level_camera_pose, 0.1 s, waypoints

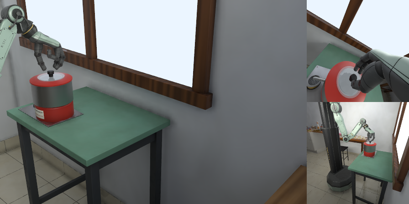R -441 431 1408, 1 100 1, 85 -1 53, 31, tips 19 29 149, 31 79 150, 9 79 150, -13 51 68. Base. Camera 665, 1 39 92, 100 -1 0
R390608602501600501585499553031t500500500i500500500m500500500r500500500 B500500500

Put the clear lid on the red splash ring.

R390594602508599510585488552062t500486500i500517500m500517500r500498510
